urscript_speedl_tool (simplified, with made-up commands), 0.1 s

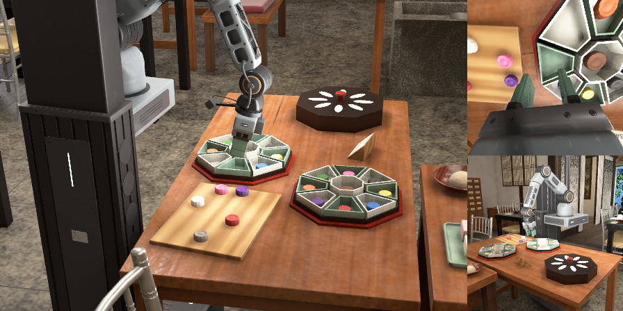R -3 740 1632, -24 97 3, 14 0 99, 44. Base. Camera 834, -1 42 91, 100 2 0

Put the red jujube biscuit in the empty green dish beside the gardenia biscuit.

speedl(in_tool([0.007, -0.286, 0.002, 0.06, 0.58, -0.21]), a=5)
rq_move(137)
set_base([0.000, 0.000, 0.00])
